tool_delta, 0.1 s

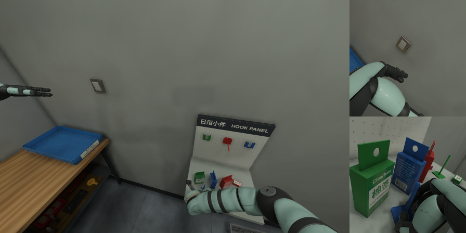R 162 735 313, -10 88 46, 98 0 20, 5, tips 15 27 90, 15 52 91, 6 37 62. L -374 127 304, 85 26 47, 53 -30 -79, 81, tips 13 10 103, 18 -89 104, 3 -89 105. Base. Camera 751, 0 57 82, 100 0 0

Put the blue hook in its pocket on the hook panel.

R499500501500500500501t500500501i500500501m500500501 L500500500 B500500500
